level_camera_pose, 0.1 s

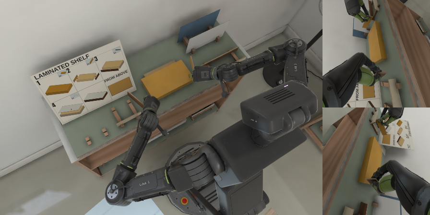R 240 1114 630, -9 84 53, -99 -1 -16, 0, tips 15 38 124, 23 53 125, 6 55 125, -10 43 56, -22 42 51. L -17 1118 453, -44 84 30, -57 -1 -82, 0, tips 14 -36 124, 24 -50 125, 6 -54 125, -10 -42 56, -22 -42 51. Base. Camera 1222, 5 93 37, 100 -5 0
R560778407491584553401499484000t500500500i500500500m500500500r500500500l500500500 L496779363456584530443499418000t500500500i500500500m500500500r500500500l500500500 B500500500

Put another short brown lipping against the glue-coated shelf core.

R565780407483585551405500470000t502512496i498492497m499494497 L502780367462585537430500429000t503487496i499503498m500506497
